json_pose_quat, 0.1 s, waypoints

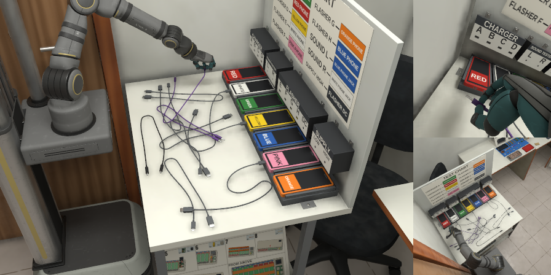R 557 175 876, 10 31 -95, 95 -30 0, 0, tips 15 30 90, 16 46 92, 5 37 55. Base. Camera 255 -1231 1760, 16 74 -65, 98 -22 -1
{"arm": {"position": [0.557, 0.175, 0.876], "rotation": [0.098, -0.797, -0.581, -0.134], "gripper": 0.000, "thumb": [0.015, 0.030, 0.090], "index": [0.016, 0.046, 0.092], "middle": [0.005, 0.037, 0.055]}, "base": [0.000, 0.000, 0.000]}

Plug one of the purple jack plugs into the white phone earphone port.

{"arm": {"rotation": [0.098, -0.796, -0.581, -0.135], "thumb": [0.015, 0.033, 0.088], "index": [0.016, 0.042, 0.090], "middle": [0.005, 0.037, 0.056]}}
